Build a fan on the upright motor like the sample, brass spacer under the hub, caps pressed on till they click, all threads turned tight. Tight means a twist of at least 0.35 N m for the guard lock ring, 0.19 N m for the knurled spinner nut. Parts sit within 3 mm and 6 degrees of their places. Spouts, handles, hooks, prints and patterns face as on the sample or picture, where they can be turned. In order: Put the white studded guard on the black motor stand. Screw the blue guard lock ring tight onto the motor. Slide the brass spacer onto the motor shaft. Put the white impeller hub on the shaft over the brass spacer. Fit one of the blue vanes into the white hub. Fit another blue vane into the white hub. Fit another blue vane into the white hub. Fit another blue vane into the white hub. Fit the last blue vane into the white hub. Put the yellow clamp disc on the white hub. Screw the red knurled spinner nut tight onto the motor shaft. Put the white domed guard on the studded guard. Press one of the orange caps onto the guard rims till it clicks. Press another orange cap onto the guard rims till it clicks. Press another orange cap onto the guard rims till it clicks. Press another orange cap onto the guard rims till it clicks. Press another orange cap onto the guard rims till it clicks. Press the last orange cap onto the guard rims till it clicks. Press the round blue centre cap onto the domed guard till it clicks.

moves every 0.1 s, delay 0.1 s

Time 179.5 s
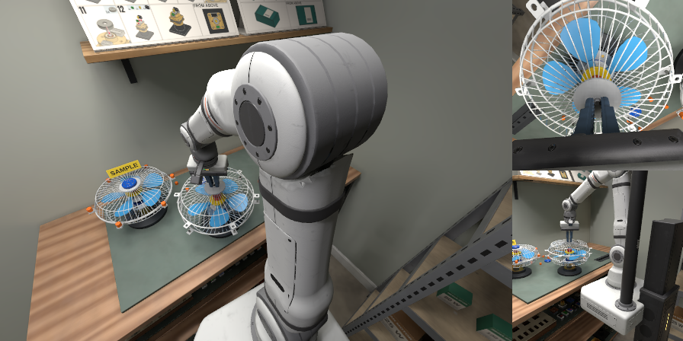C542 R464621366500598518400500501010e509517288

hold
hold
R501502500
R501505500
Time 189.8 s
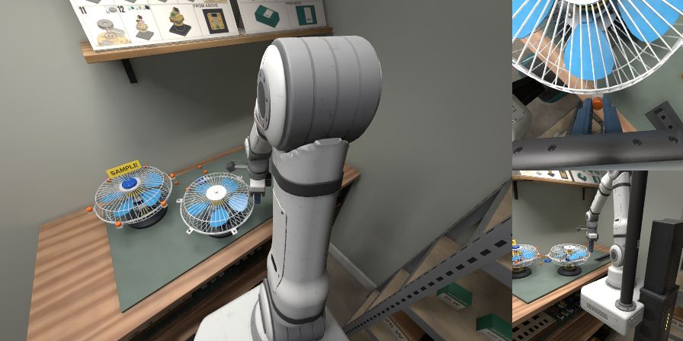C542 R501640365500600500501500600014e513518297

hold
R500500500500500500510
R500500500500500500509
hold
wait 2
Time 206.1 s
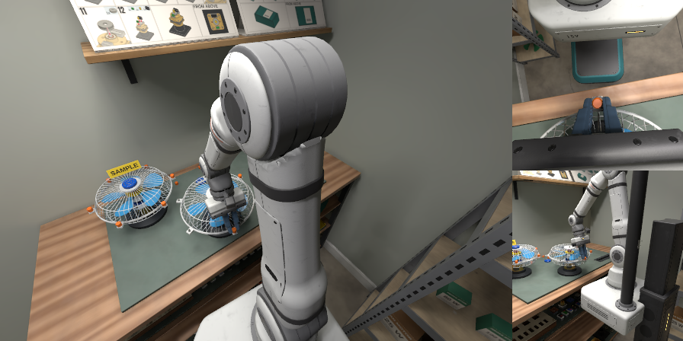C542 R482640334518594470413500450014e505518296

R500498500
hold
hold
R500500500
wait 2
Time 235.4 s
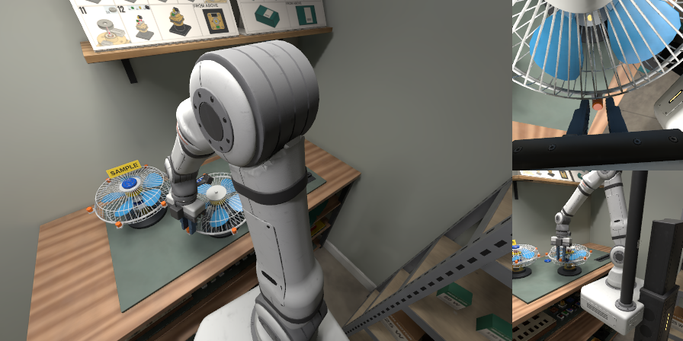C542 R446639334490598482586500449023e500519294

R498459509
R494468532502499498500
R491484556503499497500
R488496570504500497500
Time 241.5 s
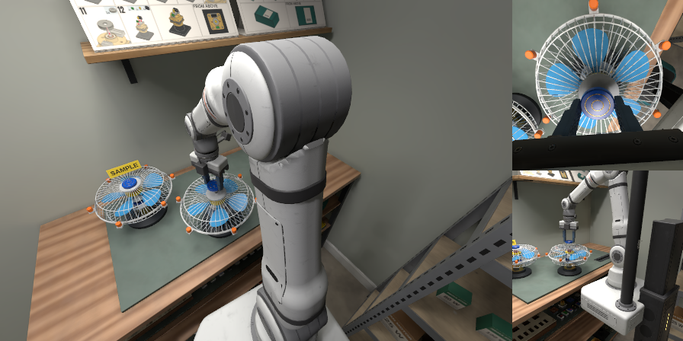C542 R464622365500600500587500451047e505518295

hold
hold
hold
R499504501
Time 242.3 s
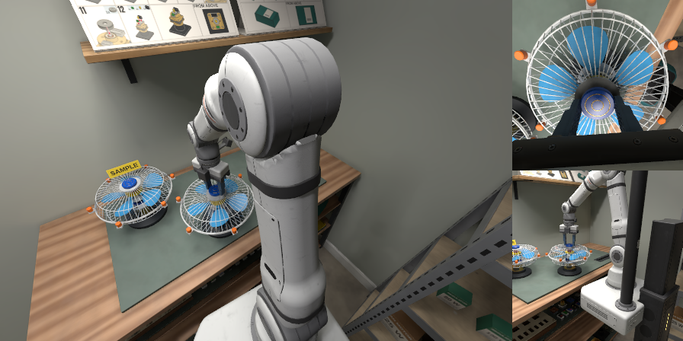C542 R464628365500600500587500451047e504519297

R500507500
R500509500
R500511500
R500511500
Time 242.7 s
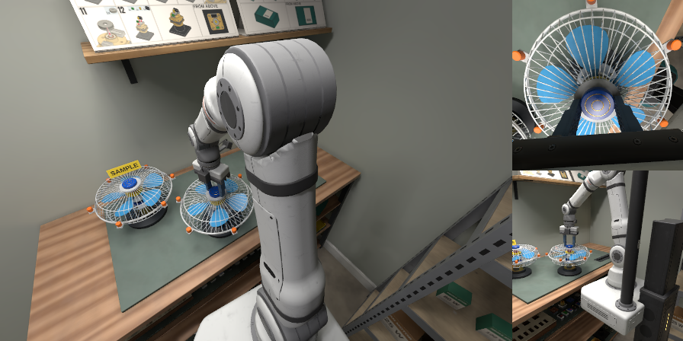C542 R464629365500600501587500451047e503519299

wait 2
R500505500
R500499500
R500498500
hold
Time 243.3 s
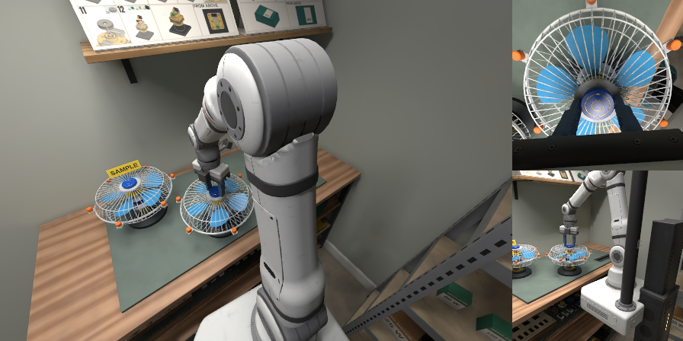C542 R464629365500600500587500451047e504519298

hold
hold
R500498500500500500514
hold
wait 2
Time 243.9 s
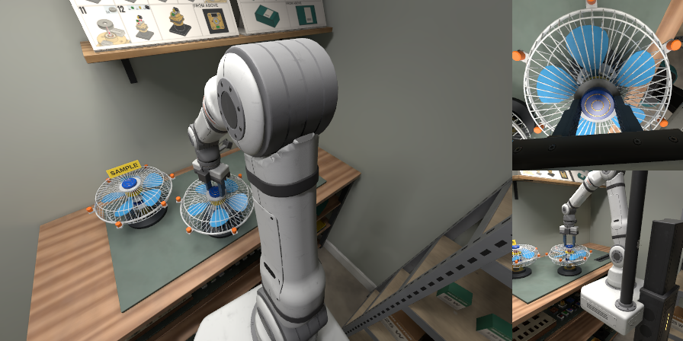C542 R464629365500600501587500451052e504519298

hold
hold
R500495500
R500487500
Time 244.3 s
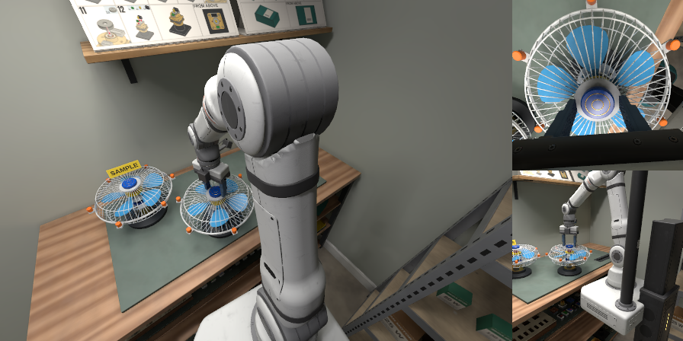C542 R464628365500600500587500451061e504519298

R502476497
R504466493
R510465484
R517473472
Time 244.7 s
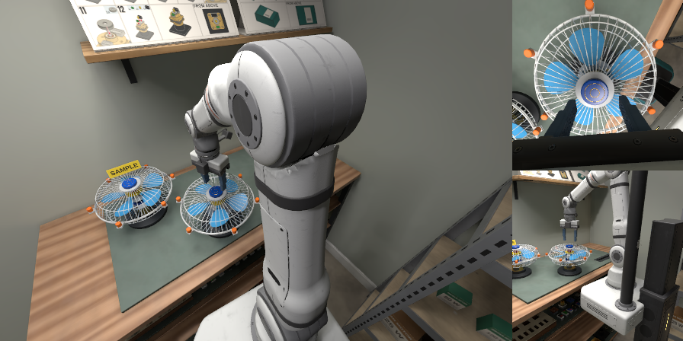C542 R465617363500600501587500451061e507518292

R522481463
R524486460
R523490461
R522491463
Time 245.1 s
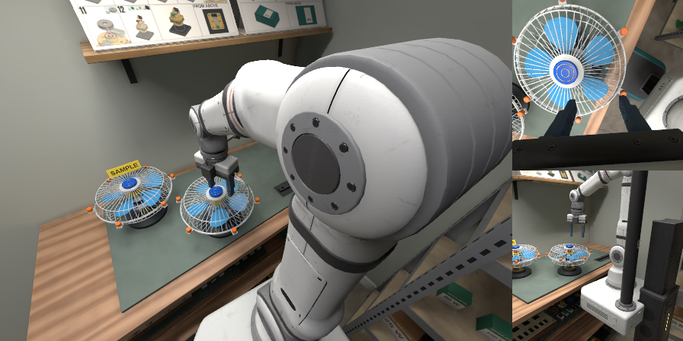C542 R475609348500600501587500451061e517516275

R518492468
R514494477
R508497487
R503499495
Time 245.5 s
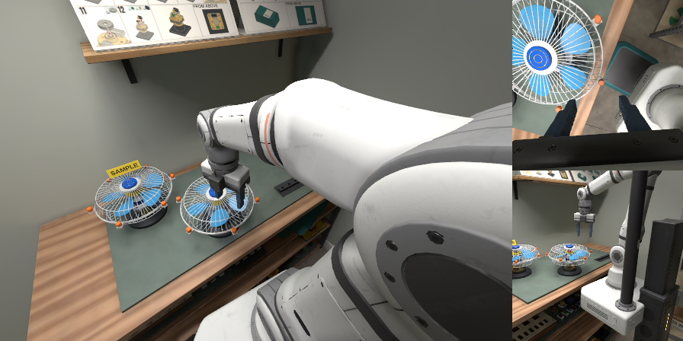C542 R482606336500600501587500451061e526518260

hold
hold
hold
hold
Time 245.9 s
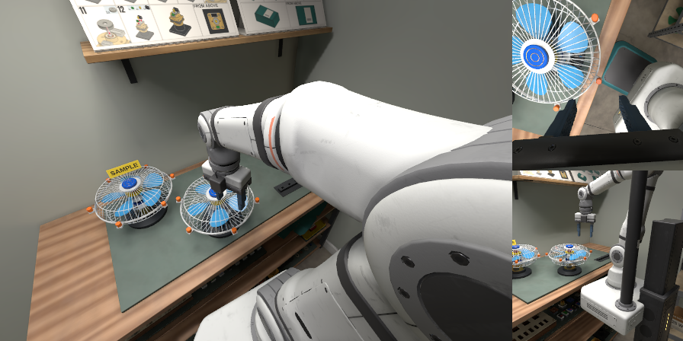C542 R482606335500600500587500451061e527518259

hold
hold
hold
hold
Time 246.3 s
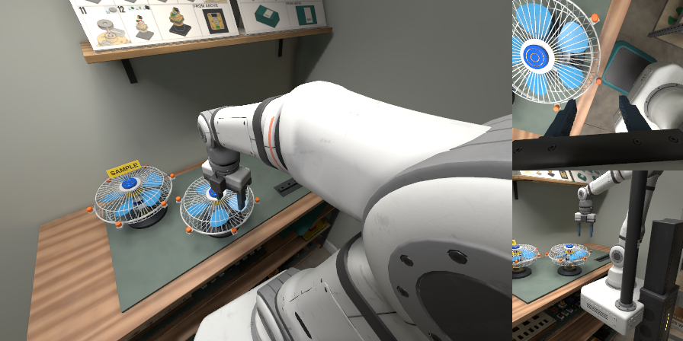C542 R482606335500600500587500451061e527518259

hold
hold
hold
hold
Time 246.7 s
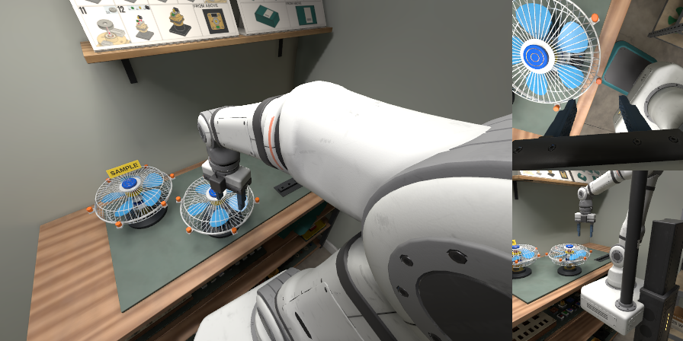C542 R482606335500600500587500451061e527518259

done
